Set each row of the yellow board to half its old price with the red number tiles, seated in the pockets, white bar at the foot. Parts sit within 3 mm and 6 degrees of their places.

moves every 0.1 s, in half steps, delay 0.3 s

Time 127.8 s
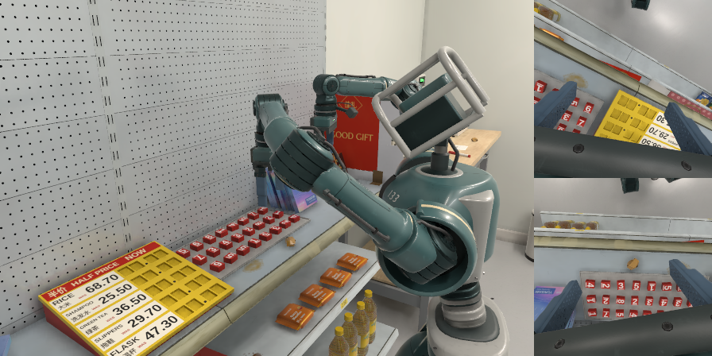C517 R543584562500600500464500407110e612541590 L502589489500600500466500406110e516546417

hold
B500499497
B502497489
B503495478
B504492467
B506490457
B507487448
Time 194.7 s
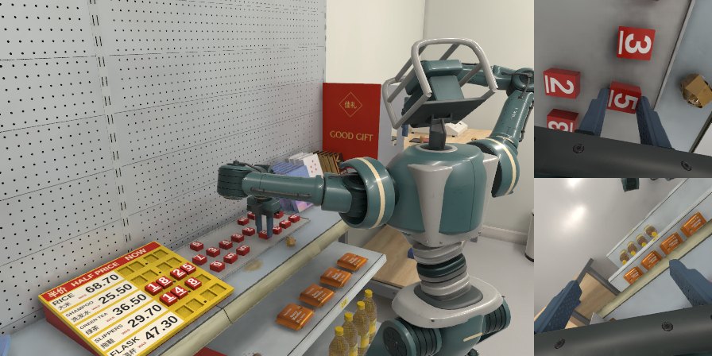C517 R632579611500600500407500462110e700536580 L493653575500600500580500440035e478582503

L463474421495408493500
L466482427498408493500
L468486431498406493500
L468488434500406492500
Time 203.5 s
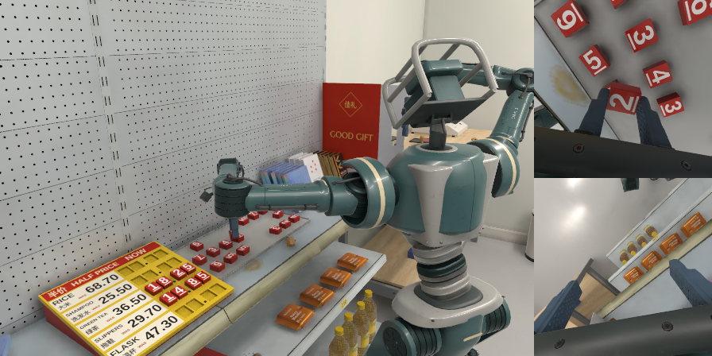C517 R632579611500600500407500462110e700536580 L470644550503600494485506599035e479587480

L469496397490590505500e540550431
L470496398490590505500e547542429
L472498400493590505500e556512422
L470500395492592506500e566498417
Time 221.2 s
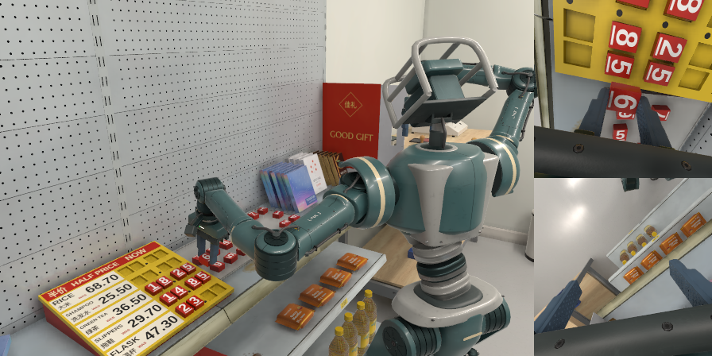C517 R632579611500600500407500462110e700536580 L458641503487598517421479558035e510603435

L512508462501500501500
L506506481
L503502494
hold
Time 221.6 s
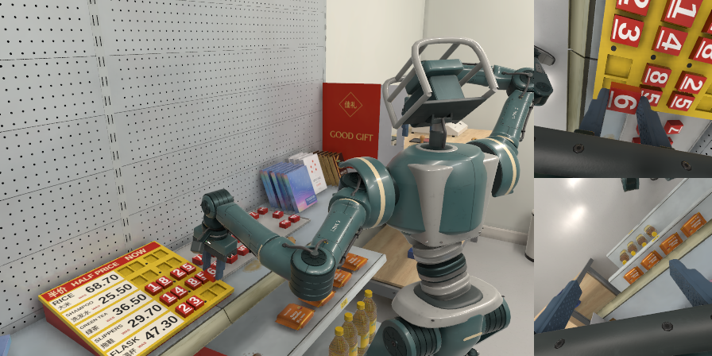C517 R632579611500600500407500462110e700536580 L463643489485597519422477557035e523606428

hold
L493516496501500499500
L487530491
L484536491
L488534495
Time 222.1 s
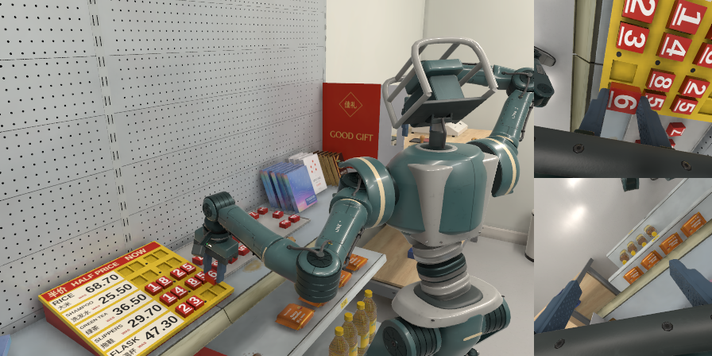C517 R632579611500600500407500462110e700536580 L463644489485597519422477557035e523606427

L493526496e500510503
L497518497
L497512497
L500506497
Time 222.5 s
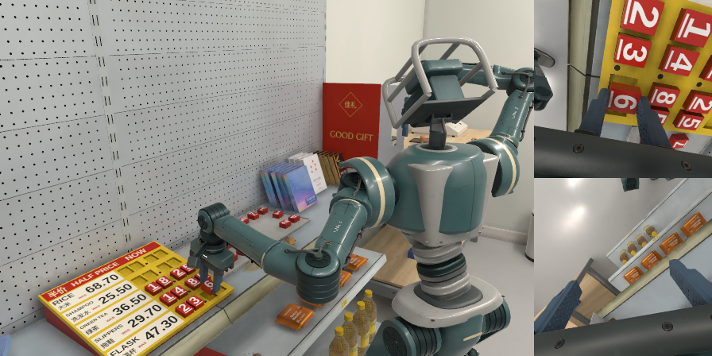C517 R632579611500600500407500462110e700536580 L460651487486597520421477557035e524607428

L501506499496500499500
L499506501491498498500
L497508503489498498500
L499506504489498498500
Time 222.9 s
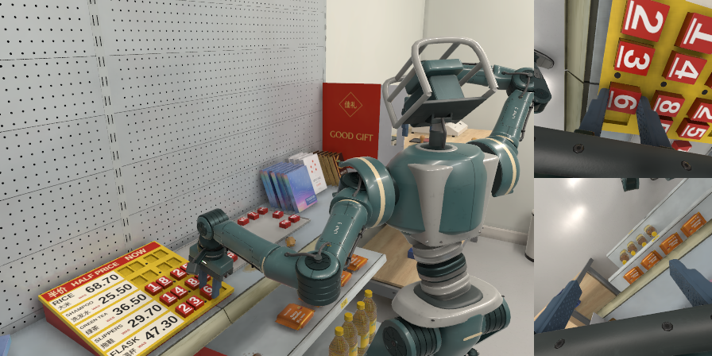C517 R632579611500600500407500462110e700536580 L460653487486597520421477557035e524607428

L500504503493500499500
hold
hold
L500500500500500500515
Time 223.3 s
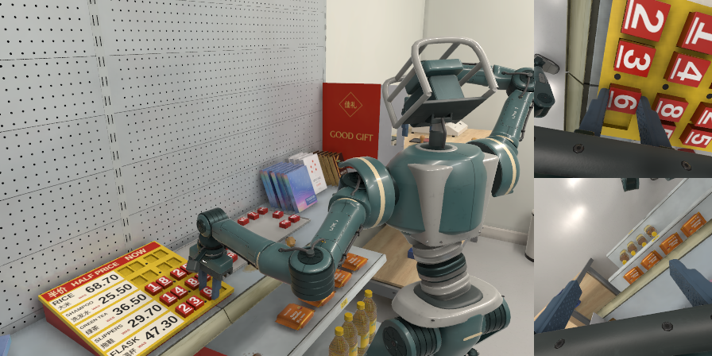C517 R632579611500600500407500462110e700536580 L459655487487599511420483558035e520605429

hold
hold
hold
hold
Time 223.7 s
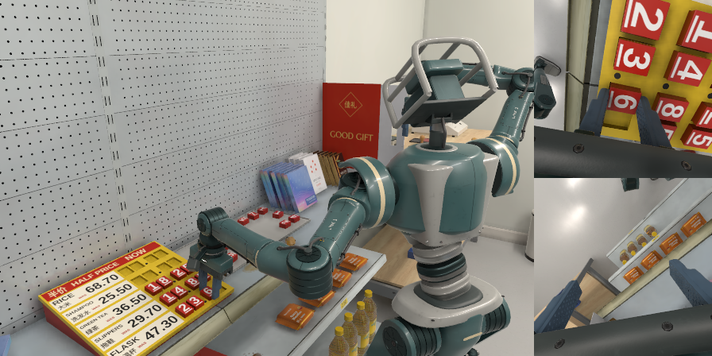C517 R632579611500600500407500462110e700536580 L459655487487599511421483558041e520605429

hold
L503478503
L509456514499508499500e492498503
L515452556497538497500
L515462597494568495500
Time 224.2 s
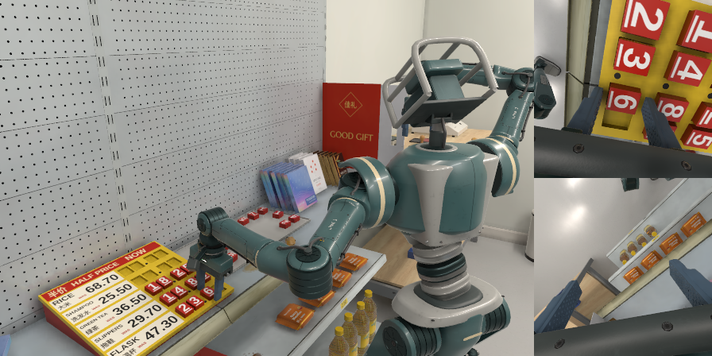C517 R632579611500600500407500462110e700536580 L459654487487599511420483558050e520605429

L516480611490584494500e411474557
L516494608490592496500e416476564
L514502604490594499500e421476574
L511506601489592501500e427474579
